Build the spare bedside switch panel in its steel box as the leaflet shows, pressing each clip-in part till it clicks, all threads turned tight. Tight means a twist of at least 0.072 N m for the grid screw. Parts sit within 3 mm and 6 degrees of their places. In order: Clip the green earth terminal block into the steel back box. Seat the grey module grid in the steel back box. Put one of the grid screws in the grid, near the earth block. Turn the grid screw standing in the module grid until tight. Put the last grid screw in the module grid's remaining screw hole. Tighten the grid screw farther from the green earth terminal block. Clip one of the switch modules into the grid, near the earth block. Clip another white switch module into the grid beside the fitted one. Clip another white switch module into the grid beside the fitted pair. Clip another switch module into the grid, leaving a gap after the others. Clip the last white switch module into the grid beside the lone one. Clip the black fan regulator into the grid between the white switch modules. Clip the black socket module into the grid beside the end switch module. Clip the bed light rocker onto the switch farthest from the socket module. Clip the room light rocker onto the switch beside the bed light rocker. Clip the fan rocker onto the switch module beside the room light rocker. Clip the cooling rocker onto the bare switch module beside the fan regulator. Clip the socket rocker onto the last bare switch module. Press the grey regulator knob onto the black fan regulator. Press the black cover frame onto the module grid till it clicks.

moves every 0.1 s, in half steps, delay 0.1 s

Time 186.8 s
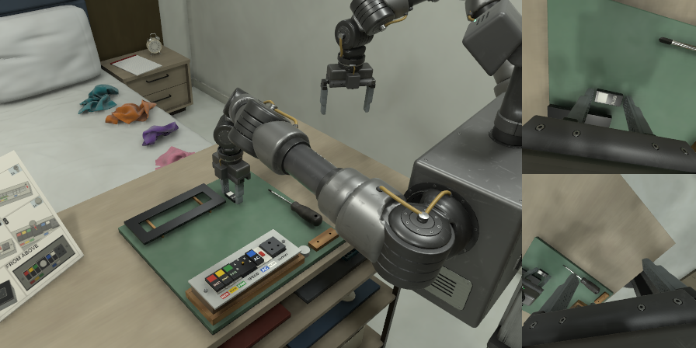C536 R556653534500600500599500512110e617562534 L478708508500600500566500425052e498619452

L500500500500498500460
L499500498500500500490
L500498500500500500490
L502490491500500500490
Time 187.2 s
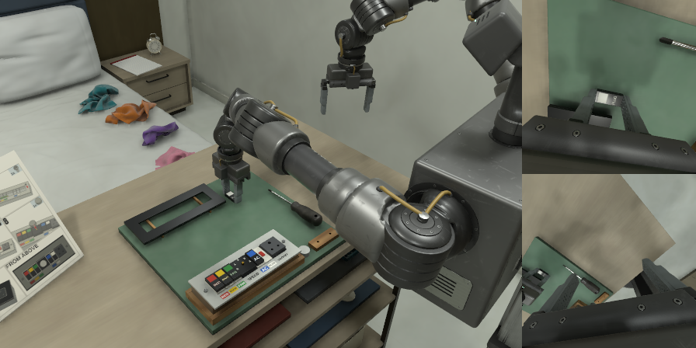C536 R556653534500600500599500512110e617562534 L478708508500600500566500425043e498619452

L507476480
L512462453
L523452423e424440417
L532448396e419434399
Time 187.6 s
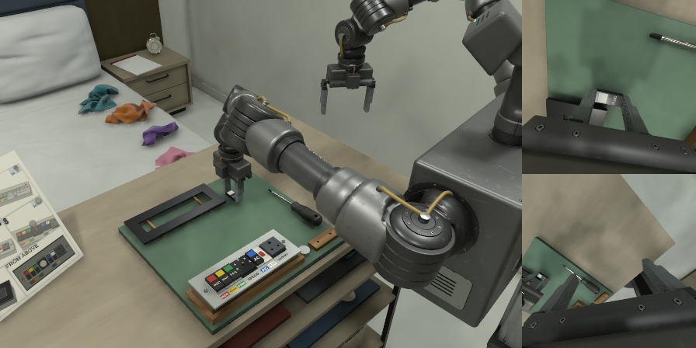C536 R556653534500600500599500512110e617562534 L479705506500600500566500425043e492614446

L536450381
L539456376
L541462373
L541466373
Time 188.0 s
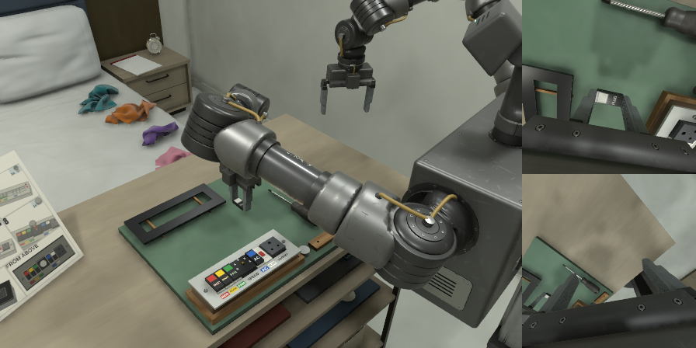C536 R556653534500600500599500512110e617562534 L486694482499600501566501425043e477603425

L540470371e470454404
L538480372e480454410
L539492374e482470416
L534508396
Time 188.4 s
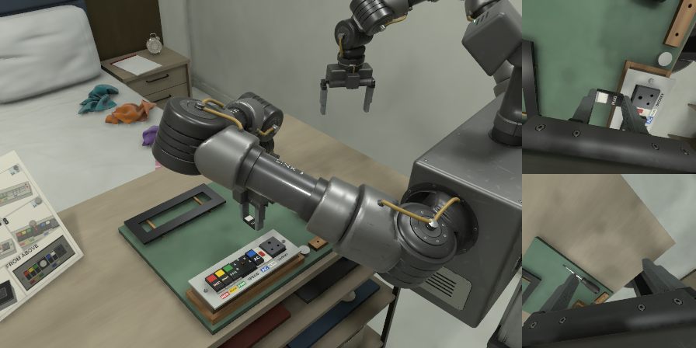C536 R556653534500600500599500512110e617562534 L494688457499600501566501425043e470595405

L523522430
L511528464
L505516486
hold
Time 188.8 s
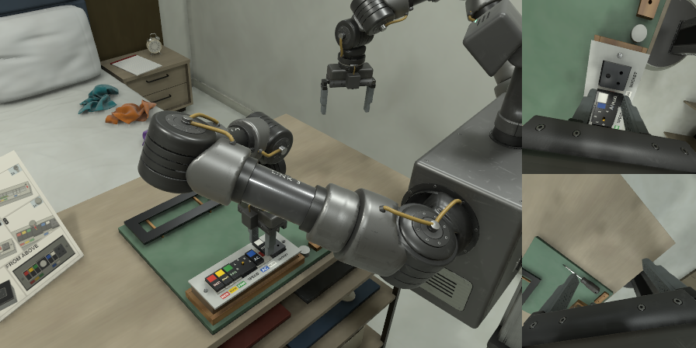C536 R556653533500600500599500512110e617562534 L499690441500600500566500425043e467596396

hold
hold
L500508500
L500516500
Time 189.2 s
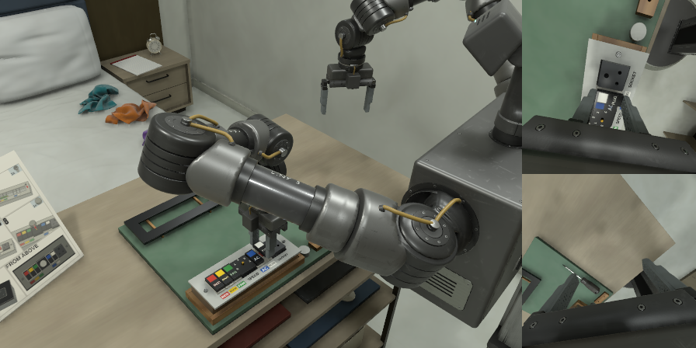C536 R556653534500600500599500512110e617562534 L500692441500600500566500425043e467597396

L500518500
L500516500
L500516500
L502516499
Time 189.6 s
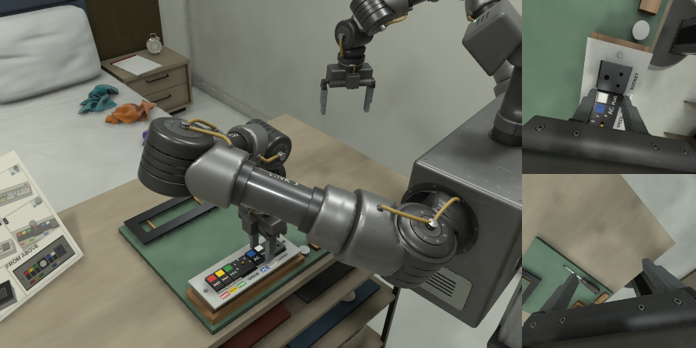C536 R556653534500600500599500512110e617562534 L499694441500600500566500425043e467599397

hold
hold
L502506499
L502500499
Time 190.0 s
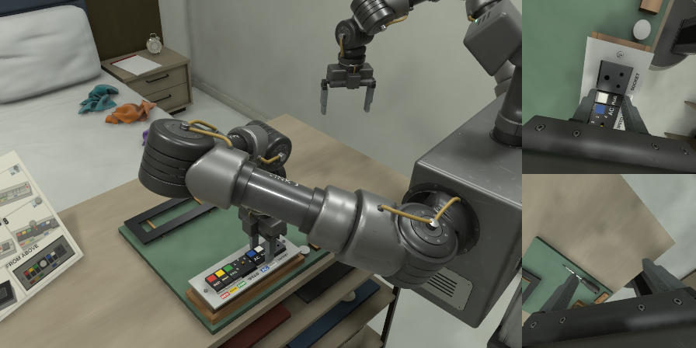C536 R556653534500600500599500512110e617562534 L499695441499600500566500425043e466600397

L502498499
hold
hold
L502498499500500500510
L502498499500500500507
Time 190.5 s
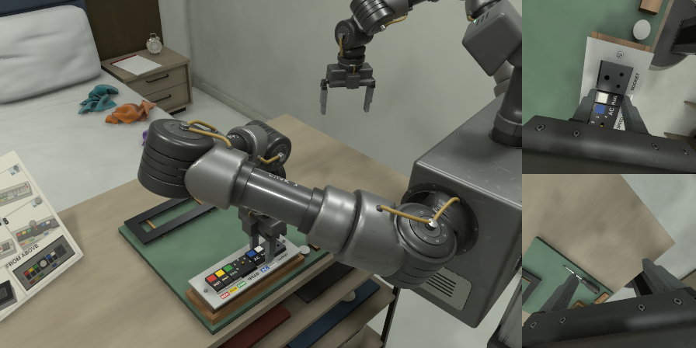C536 R556653534500600500599500512110e617562534 L499695441500600500566500425043e466599397

hold
hold
L500498500
L500484500
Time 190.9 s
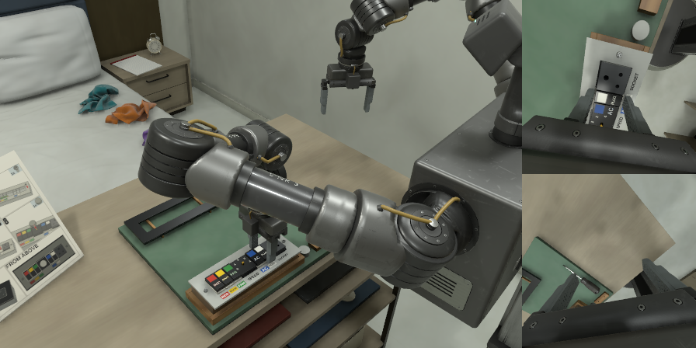C536 R556653534500600500599500512110e617562534 L500695441500600500566500425050e467599397

L505470503
L523468510
L547478521e520474542
L575490534e531478579
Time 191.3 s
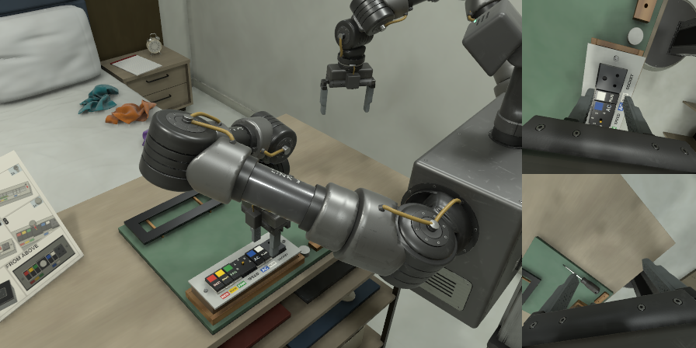C536 R556653533500600500599500512110e617562534 L502690442500600500566500425050e468596398

L595502545e542488605
L599524546e545510614
L587542541e545532608
L559548526e528540575
